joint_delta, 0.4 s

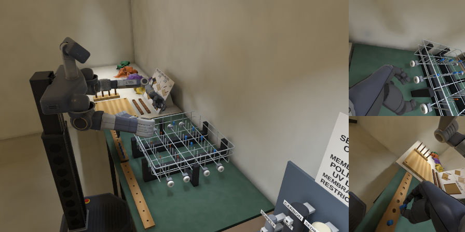R joints 12 80 -113 115 61 -33 14, 228 110 77, -1 9 -100, -17 98 9, 0, tips 15 35 124, 16 57 125, 6 44 69, -10 40 61, -21 39 55. L joints 69 71 -84 76 114 -62 32, 537 251 172, -16 -87 -47, -90 -6 43, 46, tips 14 -16 124, 23 -77 125, 6 -78 125, -10 -40 66, -22 -39 59. Torso joints 575. Base. Camera 264 -1349 986, 21 85 -48, 97 -23 0

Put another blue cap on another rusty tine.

R544633675587611380629500t501510497i501491497m500500497r500501497l500501498 L500501500500500500501499t500500500i500500500m500500500r500500500l500500500
